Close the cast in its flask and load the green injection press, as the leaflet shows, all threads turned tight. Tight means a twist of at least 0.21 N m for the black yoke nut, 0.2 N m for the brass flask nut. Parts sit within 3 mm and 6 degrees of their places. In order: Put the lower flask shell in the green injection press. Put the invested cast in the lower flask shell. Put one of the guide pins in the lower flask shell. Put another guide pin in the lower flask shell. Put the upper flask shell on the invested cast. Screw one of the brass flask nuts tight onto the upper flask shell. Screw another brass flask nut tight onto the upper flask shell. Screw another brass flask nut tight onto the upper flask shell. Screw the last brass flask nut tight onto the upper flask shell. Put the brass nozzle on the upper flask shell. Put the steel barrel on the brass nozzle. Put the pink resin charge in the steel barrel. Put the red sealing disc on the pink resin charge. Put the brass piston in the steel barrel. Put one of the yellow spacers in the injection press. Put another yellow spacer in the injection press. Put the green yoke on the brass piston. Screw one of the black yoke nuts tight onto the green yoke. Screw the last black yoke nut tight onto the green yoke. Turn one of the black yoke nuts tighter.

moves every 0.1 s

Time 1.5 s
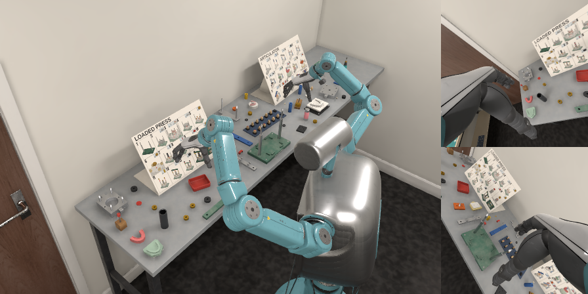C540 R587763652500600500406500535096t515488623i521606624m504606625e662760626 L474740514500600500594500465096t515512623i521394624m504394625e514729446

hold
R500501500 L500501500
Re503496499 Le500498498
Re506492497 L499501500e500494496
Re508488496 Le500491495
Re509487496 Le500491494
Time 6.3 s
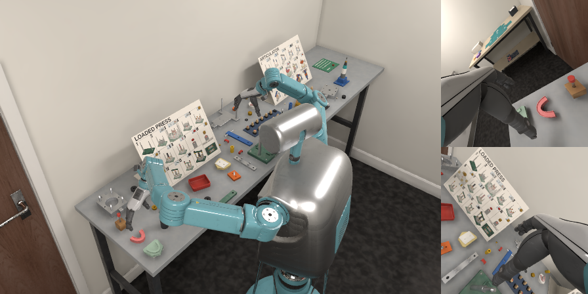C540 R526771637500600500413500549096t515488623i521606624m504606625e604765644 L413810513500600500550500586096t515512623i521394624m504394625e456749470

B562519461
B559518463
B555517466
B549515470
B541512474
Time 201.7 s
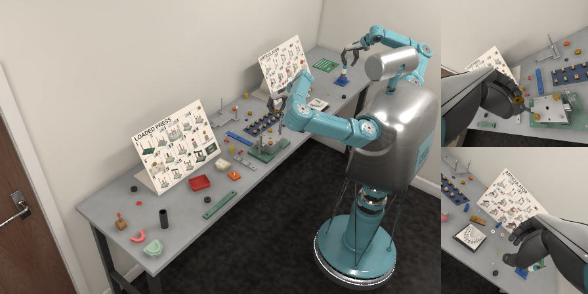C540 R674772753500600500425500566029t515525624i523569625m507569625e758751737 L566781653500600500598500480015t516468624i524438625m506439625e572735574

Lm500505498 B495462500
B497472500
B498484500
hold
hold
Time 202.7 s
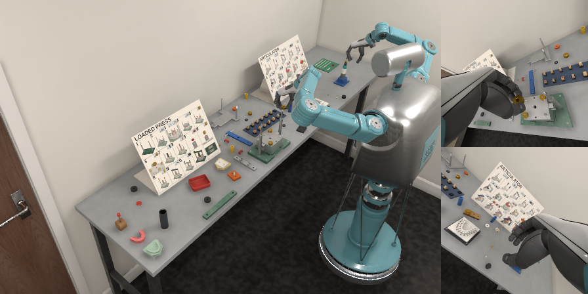C540 R682771760500600500425500566029t515525624i523569625m507569625e768751746 L574781659500600500598500480015t516468624i524438625m506439625e582735583

L500509500
L500521499
L499537498
L498547498
L498554498e494521502
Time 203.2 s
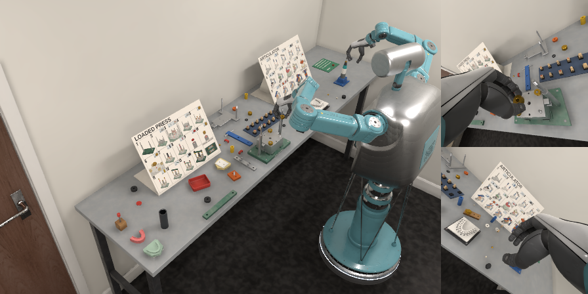C540 R682771760500600500425500566029t515525624i523569625m507569625e768751746 L573797659500600500598500481015t516468624i524438625m506439625e580741583

L499554498e494520503
L500547498500501500500
L500537498
L500525499
L500515500
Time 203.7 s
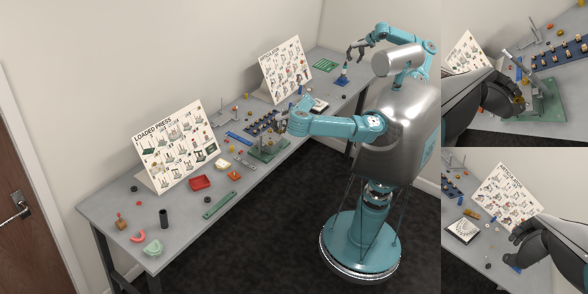C540 R682771760500600500425500566029t515525624i523569625m507569625e768751746 L573817658500600500598500480015t516468624i524438625m506439625e578750584

L500507500
hold
Lt500487496
hold
hold
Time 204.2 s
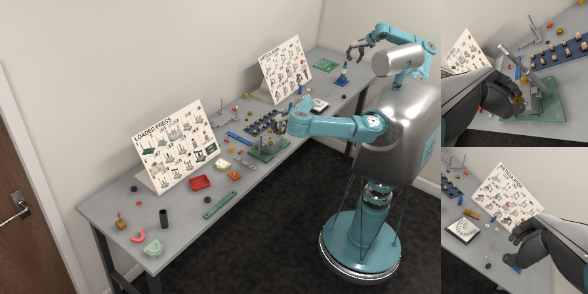C540 R682771760500600500425500566029t515525624i523569625m507569625e768751746 L573819658500600500598500480015t516468624i524438625m506439625e578751585

L500500501
L500502502
L500504502
L500505501
L500505500
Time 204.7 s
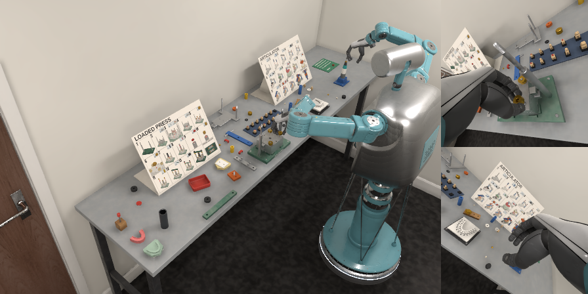C540 R682771760500600500425500566029t515525624i523569625m507569625e768751746 L573820658500600500598500480015t516468624i524438625m506439625e578752585

L500505500
L500506500
L500506500
L500504500
L500502500
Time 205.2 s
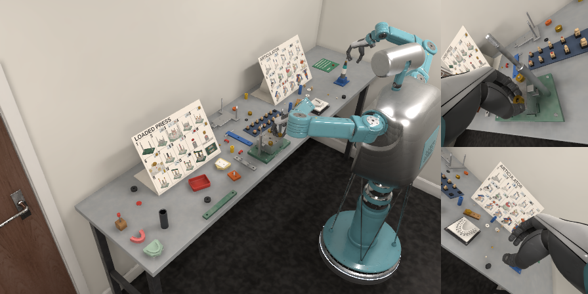C540 R682771760500600500425500566029t515525624i523569625m507569625e768751746 L573823658500600500598500480015t516468624i524439625m506439625e577754586

hold
hold
L501501500500519500500t500493498i499504499m500503499e501498481
L501501499500537500500t501500500i500500501m500501500
L501501499500546500500t501500500i500499500m500499500
L501501499500547500500m500501500e508501462
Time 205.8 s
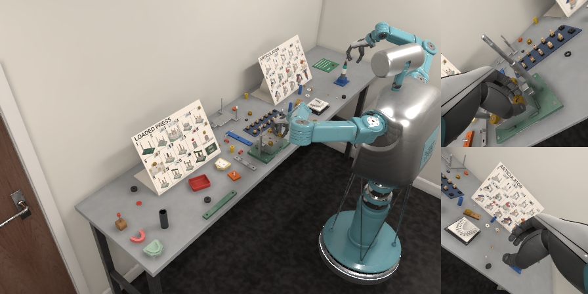C540 R682771760500600500425500566029t515525624i523569625m507569625e768751746 L573823658500600499576500435017t516469624i525437626m506437626e579754574

L501501499500545499500t499499500i500501499m500501500
L501501499500542499500t499500500m500501500
L500501500501530500500t499504500i500497500m500497499
L500501500501515500500t500504500
L501501500500492500500m501497499
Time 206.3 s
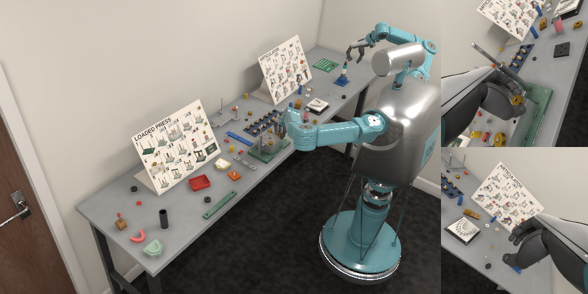C540 R682771760500600500425500566029t515525624i523569625m507569625e768750746 L573823658500600500534500406024t515472624i525434626m506434625e581754565

L501501500499471500500
L500500501500457500500
L500499501501450500500m500501500e492501530
L500499501501445500500
L500500501500443501500i499500500e493498554
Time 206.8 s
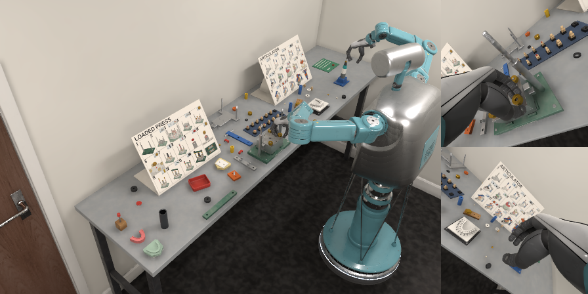C540 R682771760500600500425500566029t515525624i523569625m507569625e768751746 L573824658501600501593500463025t516473624i525433626m507433625e578755577

L500500502499443501500
L500500501499443500500e501503557
L501501501499449500500t500496500i500505500m499503500
L501500501499468500500t500495499i500503499m499502500
L501500500500494500500t499500500i500502500m500500501
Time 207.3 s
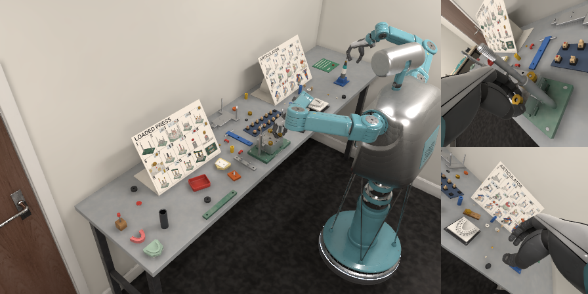C540 R682772760500600500425500566029t515525624i523569625m507569625e768751746 L573824659500600500592500539019t516469624i524436625m506434625e578757601

L500500499500524500500t500498499i500503499m500501499
L500500499500546500500t501489497i499508498m500506498e497492462
L500500499500555500500t502480494i498511497m500510496
L500500499500557500500t501479493i498511497m500510497e502496445
L500500498500557500500t501481494
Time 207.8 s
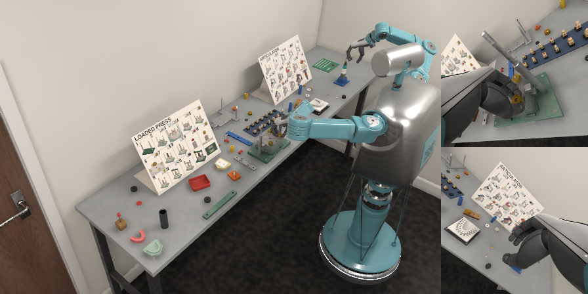C540 R682771760500600500425500566029t515525624i523569625m507569625e768751746 L573824658500600500591500457015t516467624i524438625m507437625e578755582

L500500498500555500500t500483494m499508497
L500500499500550499500t500486495i499508497m499507497e508499463
L500500499500545499500t500490497i499507498m500505498e507492476
L499500499501534500500t500495499i499503499m500503499
L499500499501519500500t501500500i499500500m501500500
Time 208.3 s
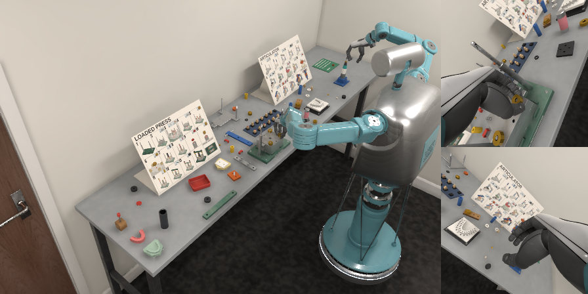C540 R682771760500600500425500566029t515525624i523569625m507569625e768751746 L573824658500600500535500406016t516468624i524437625m506436625e581753566

L500500500500499499500t500501500i500499500m500499500
L500501500500477499500t500501500i500499500m500499500
L500500500500461500500t500502500i500498500m500498500
L500499501500452501500
L500499501500446501500i500499500e491500541
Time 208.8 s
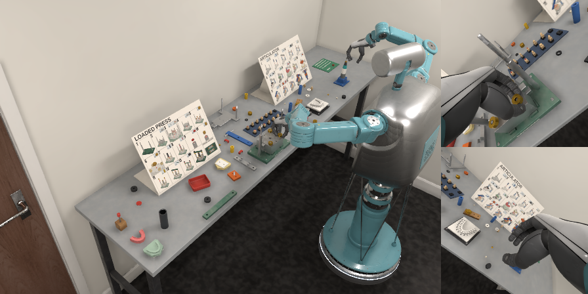C540 R682771760500600500425500566029t515525624i523569625m507569625e768751746 L573824658500600499579499439022t516470624i524434626m507433625e579755572

L500500501501443500500
L500500501500443500500m500501500e496499556
L500500501500443500500t499502500i500499500
L501499501499446501500t499499501i500503500m500502500
L501500501499462500500t499499500e503503533
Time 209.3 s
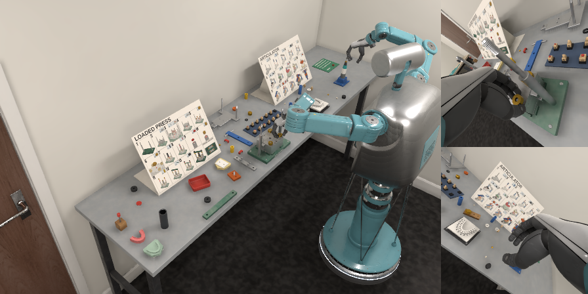C540 R682771760500600500425500566029t515525624i523569625m507569625e768751746 L574824659500600500595500533021t516471624i524435626m507434625e577756598

Lt500489497i499507498m500505498
L500500499500515500500t500498499i500502499m500501499
L500500499500541500500t500493499i499504499m500504499
L500500498500554500500t501488497i499507498m499506498e498494452
L500500498500556500500t501480494i498511497m499509497
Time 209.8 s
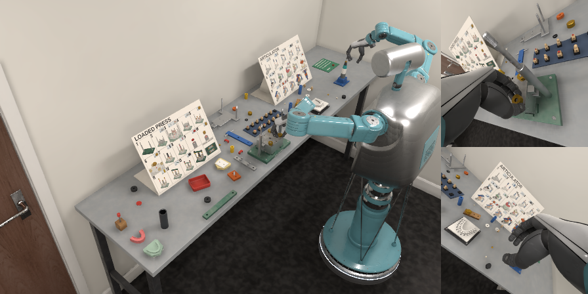C540 R682772760500600500425500566029t515525624i523569625m507569625e768751746 L573824658500600500599500483016t516468624i524437625m506436625e577754590

L500500499500557500500t500483494i499509497m499507497
L500500499500557500500t500486496i499508498m500507498e508501449
L499500498500552500500t499489496i499507498m500505498
L499500499500546499500t499491497i499506499e507494474
L499500499501538499500t499494498i499504499m500503499
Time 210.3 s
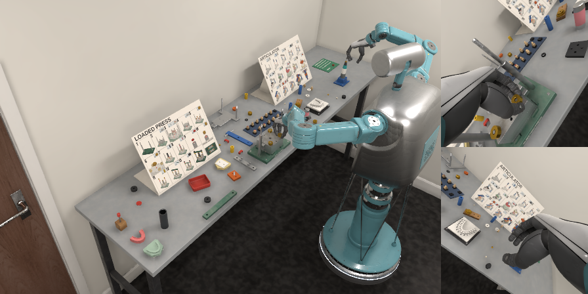C540 R682772760500600500425500566029t515525624i523569625m507569625e768751746 L573824658500600499546499411016t516467624i524437625m506436625e580754568

L499499500502524500500t500499500i500501500m500501500
L499500500501506500500t501500500i500499500m500499500
L500500500499483500500t500501500i500498500m500499500
L500500500499465500500t500501500i500498500m500498500
L500500501500454500500t500502500i500498500m500498500
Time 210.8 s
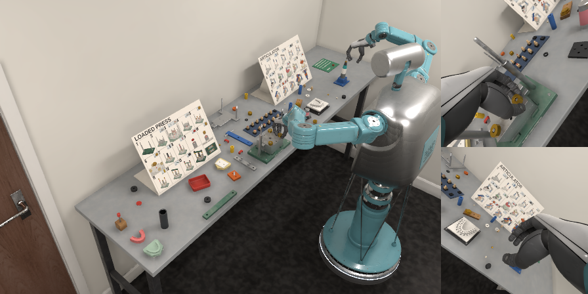C540 R682771760500600500425500566029t515525624i523569625m507569625e768751746 L573824658500600499563499422020t516469624i524435626m506433625e580754568

L500500501501448500500
L500500501501444501500m500500499e492498547
L501500501500443501500t500502500m500501500
L501500501500443500500e499500558
L500500501500443500500t499500500i499502499m500499500
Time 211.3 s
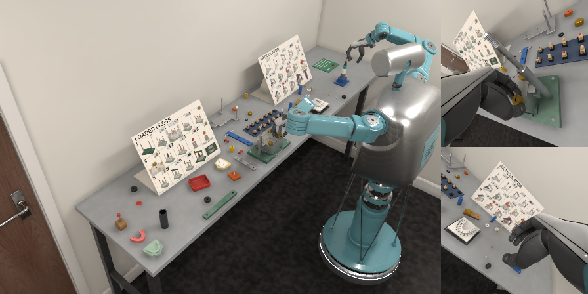C540 R682772760500600500425500566029t515525624i523569625m507569625e768751746 L573824658500600501599500511023t516472624i524434626m506433625e577754591

L500499501499456500500t499497500i499504499m500504500
L501500500499477500500t500493498i499505499m500503499
L500500499499506500500t500499500i500502500m500502500
L500501499500534500500t500497499m500502499e497493472
L500500499500551500500t501487496i499506498m500506498
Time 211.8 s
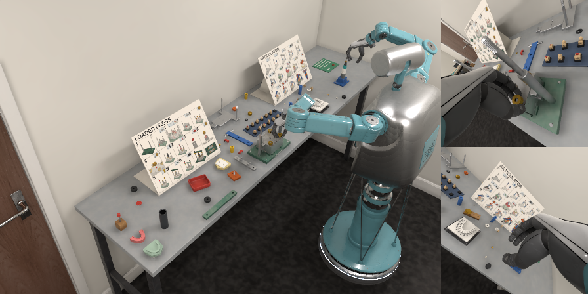C540 R682772760500600500425500566029t515525624i523569625m507569625e768751746 L573824659500600500600500510018t516469624i524436625m506436625e577755596

L500500499500556500500t502477492i498511496m500510496e500495448
L500500499500557500500
L500499499500557500500t501480493
L500499499500554500500t501482494e509500456
L500500500500548499500t500484494m500507497
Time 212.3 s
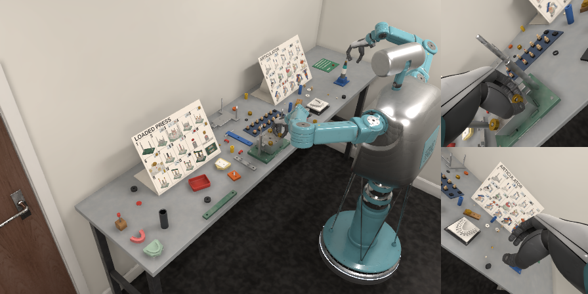C540 R682771760500600500425500566029t515525624i523569625m507569625e768751746 L573824658500600499563499422014t516466623i524437625m506438624e580754571

L500500500501542499500t500488496i499507498m500505498e505492483
L500499500501529499500t500495498i500503499m500502499
L499499500501512500500t501500500i500499500m500501500
L501499500500490500500t500501500m500499500
L501500500500472500500t500501500i500498500m500498500
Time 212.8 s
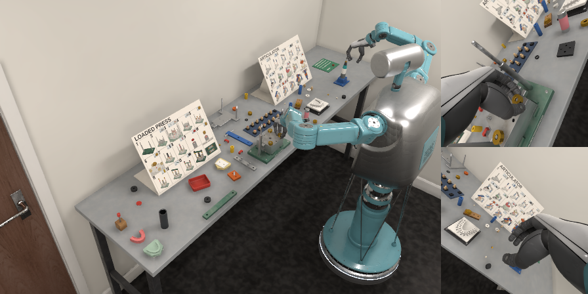C540 R682771760500600500425500566029t515525624i523569625m507569625e768752746 L573824658500600500544500410019t516468624i524435625m506435625e581753566

L501500501500460500500
L500500501500452500500
L500500501500446501500
L500500501500444501500i500501500
L500500501500443501500e497500556
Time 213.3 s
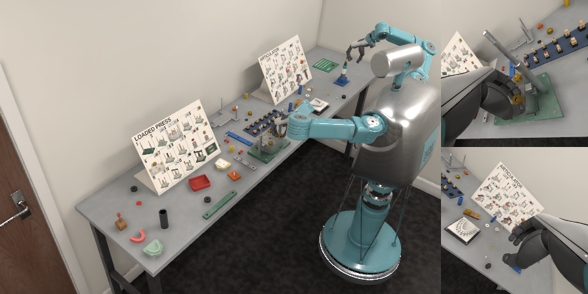C540 R682771760500600500425500566029t515525624i523569625m507569625e768752746 L573824658500600500598500480020t516469624i524434625m506435624e577754583

L500500501500443500500
L500499501500448500500m500501500
L501501501499468500500
hold
Li499500500
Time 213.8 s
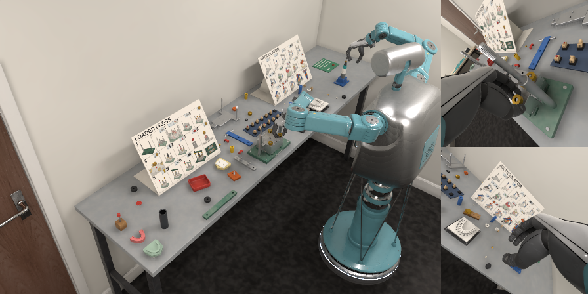C540 R682772760500600500425500566029t515525624i523569625m507569625e768751746 L573824659500600500592500538020t516470624i524435625m506435624e578756601

hold
L500500500t499502501i499499501m501499501
L500500500500499500500i500499500e501496503
L500500499500497500500t500489497i499506498m500505498
L499500500500511500500t502476491i499513496m499512495
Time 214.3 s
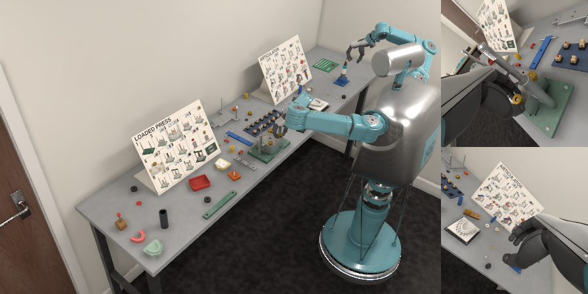C540 R682771760500600500425500566029t515525624i523569625m507569625e768751746 L574824659500600500592500539017t515467623i523435625m506436624e578755602

L499500500500534500500t503473490i498515496m499513495
L499499499500551500500t502477491i499513496m500510496
L499499499500556500500t502478492i498511497m500509497e500495448
L499499499500557500500t501481493i498510497m500507497
L499499499500557500500t501484494i498508498m500506498
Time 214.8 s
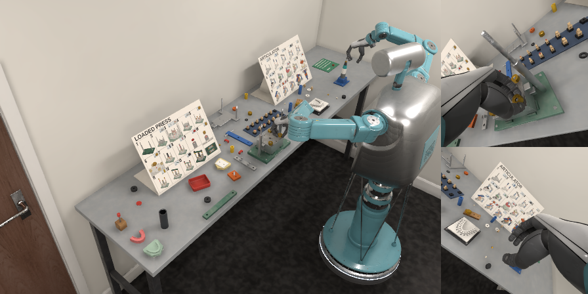C540 R682771760500600500425500566029t515525624i523569625m507569625e768751746 L573824658500600499587499451014t516466624i524436625m506438624e578754580

L499500499501554500500t500487495i499507498m500505498e509500457
L500500500501548500500t500489496i499506498m500504498
L500500500500542500500t499493498i499504499m500502499e505493484
L500499500501528500500t500497500i500502500m500501500
L499499500501512500500t501500500i500499500m500501500
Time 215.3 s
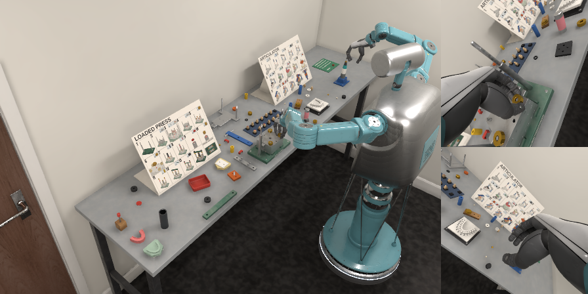C540 R682772760500600500425500566029t515525624i523569625m507569625e768751746 L573824658500600500534500406017t516468624i524436626m506437625e581752566

L500500500500491500500t501501500i500499500m500499500
L501500500499472500500t500501500i500498500m500498500
L501500501500460500500t500502500i500498500
L500500501500452500500
L500500501500447500500i499500500
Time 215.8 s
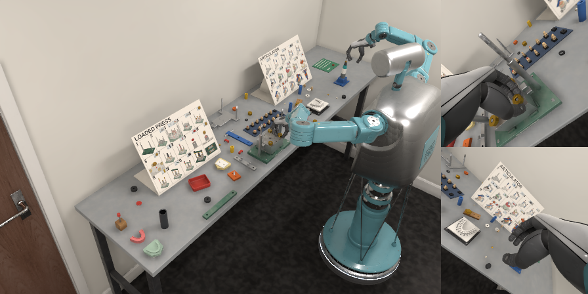C540 R682771760500600500425500566029t515525624i523569625m507569625e768751746 L573824658501600499582499443021t516470624i524433626m506435625e579754573

L500499502500444501500e493498553
L500499502500443501500t500501500i500501500
L500500501500443500500t500502500e501501556
L501500500500448500500t499501501i500504500m501502501
L501500500499466500500t499497500i500502500m501501500
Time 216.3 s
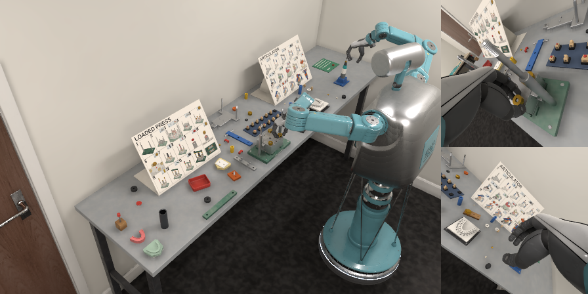C540 R682771760500600500425500566029t515525624i523569625m507569625e768751746 L573823658500600500594500534022t516472624i524435626m506435625e578755598

L501500500499490500500t500485496i499507498m500506498
L500501500500520500500t500498499i500502499m500502499
L500500499500544500500t501493498i499506498m500505498e497492463
L500500499500555500500t501487496i499508498m500507498
L500500499500557500500t501482494i499510497m500508497
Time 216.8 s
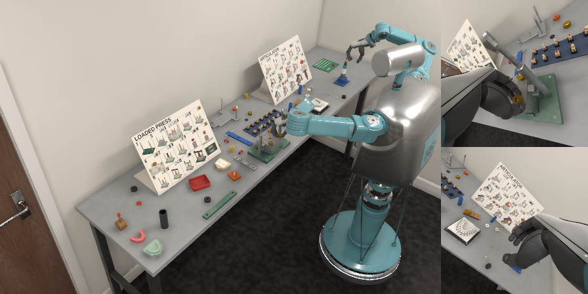C540 R682771760500600500425500566029t515525624i523569625m507569625e768751746 L573824658500600499598500479015t516468624i524437625m506438625e577754589

L500500499500557500500m500508497e505500445
L500500499500555500500t500484495
L500500499500550500500t500485495i498508498m500507497
L500500499500545499500t500487496i498507498e507494475
L500500500501536499500t500493498i499504499m500504499
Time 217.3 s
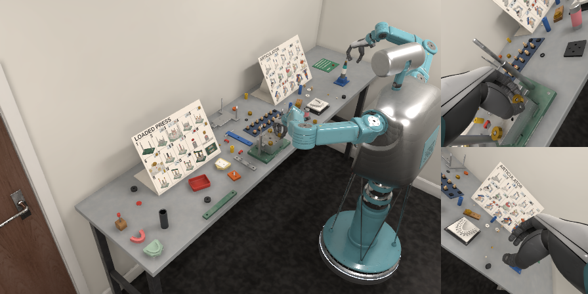C540 R682771760500600500425500566029t515525624i523569625m507569625e768751746 L573824658500600499544499410015t516467623i524437625m506437625e581753567

L500499500501521500500t500499500i500501500m500501500
L500500500500501500500t500501500i501500500m500499500
L501500500499480500500t500501500i500499500
L501500500499466500500t500502499i500498499m500499499
L500500500500456500500t500501500
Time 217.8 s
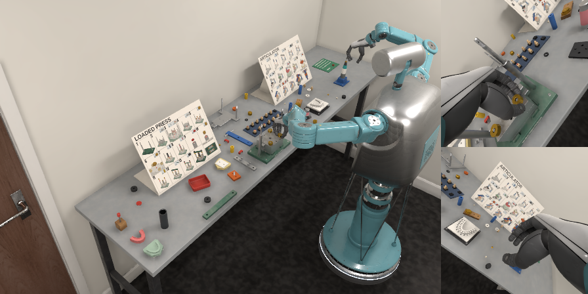C540 R682771760500600500425500566029t515525624i523569625m507569625e768750746 L573824658500600499563499422020t516469623i525434625m506435625e580753568

L500500501501449500500e492500536
L500500502501444500500
L500499502500443501500i500501500e495497557
L501499501499443501500
L501500501499443500500t500501500i499499501m500499501
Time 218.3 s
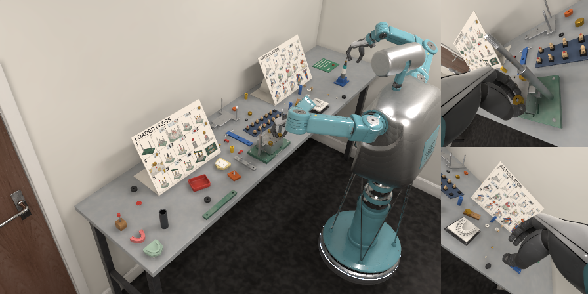C540 R682771760500600500425500566029t515525624i523569625m507569625e768751746 L573823658500600500599500511021t515470624i525435625m506435624e577753592

L500500501500456500500t500501500i499502501m500503501
L500500500499477500500i499503501
L500500499499506500500t501488497i499505498m500505498e500494498
L501501499500534500500t502476492i499509496m499509495
L501500499500551500500t502474490i498511495m499510494
